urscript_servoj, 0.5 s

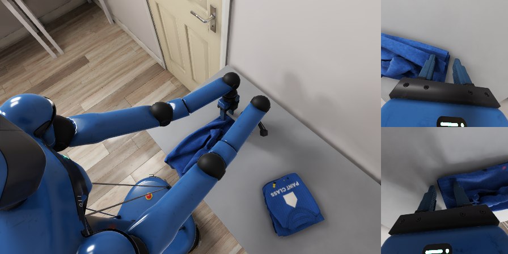R joints -13 60 32 8 -98 -76, 688 -48 23, -13 11 -99, -99 0 13, 44. L joints -12 57 39 7 -101 -77, 683 61 24, -12 -10 -99, 99 0 -12, 44. Torso joints 553. Base. Camera 282 -295 985, 20 39 -90, 78 -62 -9
servoj([-0.2213, 1.0478, 0.5649, 0.1386, -1.7108, -1.3287]) # right
rq_move(137) # right
servoj([-0.2053, 0.9931, 0.6803, 0.1299, -1.7693, -1.3376]) # left
rq_move(135) # left
set_torso([0.553])
set_base([0.000, 0.000, 0.0000])

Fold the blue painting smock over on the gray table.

servoj([-0.2214, 1.0512, 0.5439, 0.1376, -1.6926, -1.3312]) # right
servoj([-0.2038, 0.9880, 0.6761, 0.1295, -1.7600, -1.3402]) # left
set_base([0.000, 0.000, 0.0002])
